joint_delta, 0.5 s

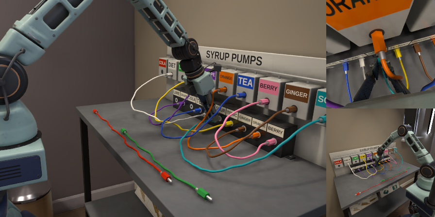R joints -3 39 4 93 -16 20 20, 697 60 918, 48 0 -88, -1 -100 0, 14. Torso joints 336. Base. Camera 49 -727 1221, 47 84 -27, 88 -48 2

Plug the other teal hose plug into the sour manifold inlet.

R505528507449503526490494 B500500500
